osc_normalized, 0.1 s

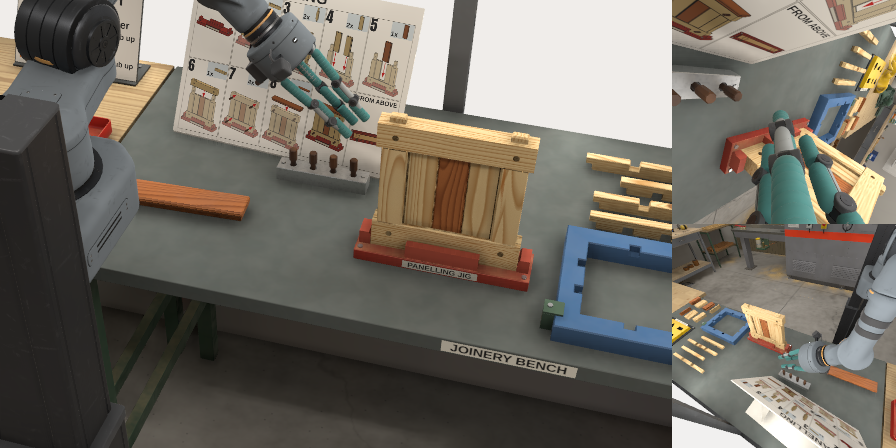R 561 -272 945, 0 -72 -70, 87 -34 36, 30. Base. Camera -828 -593 1914, 74 18 -64, 26 -97 3

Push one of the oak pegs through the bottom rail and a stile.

[0.017, 0.017, -0.094, 0.000, 0.000, 0.000, 0.54, 0.000, 0.000, 0.000]
